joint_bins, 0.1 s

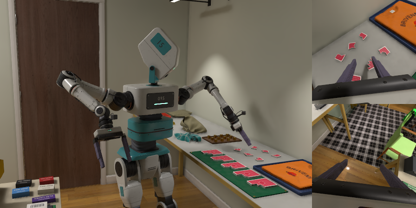R joints 31 120 -50 137 -110 32 45, 383 -419 165, 57 0 -82, 0 -100 -1, 128. L joints 44 113 -78 121 -137 41 85, 337 617 84, 42 41 -81, 68 -73 -1, 61. Torso joints 385. Base. Camera 1537 -1007 664, -81 56 -17, 57 82 2

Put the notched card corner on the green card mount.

128 128 128 128 128 128 128 254 126 135 118 126 123 107 120 122 128 128 128 128
